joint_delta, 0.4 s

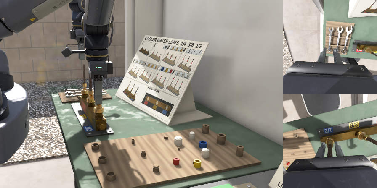R joints -5 59 42 105 -63 62 -89, 381 35 881, 0 0 -100, 12 99 0, 31. L joints 27 24 -10 89 -14 56 -29, 409 492 950, 0 0 -100, 0 -100 0, 24. Torso joints 530. Base. Camera 195 -843 1131, 34 91 -26, 94 -35 1

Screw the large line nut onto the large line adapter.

R522519534499475527293500 B500500500
